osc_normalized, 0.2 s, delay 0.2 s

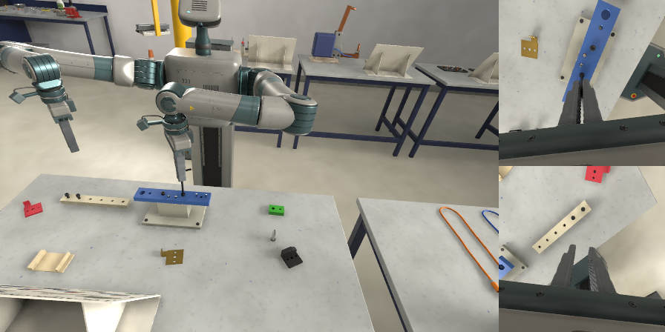R 444 -380 207, 0 0 -100, -74 -68 0, 24. L 525 6 181, 0 0 -100, -87 -50 0, 5. Base. Camera 1182 224 724, -81 0 -59, -5 100 6

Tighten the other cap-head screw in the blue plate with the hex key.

[0.000, 0.000, 0.000, 0.000, 0.000, 0.000, 0.63, 0.000, 0.000, 0.000, 0.000, -0.005, 0.627, 1.00, 0.000, 0.000, 0.000]
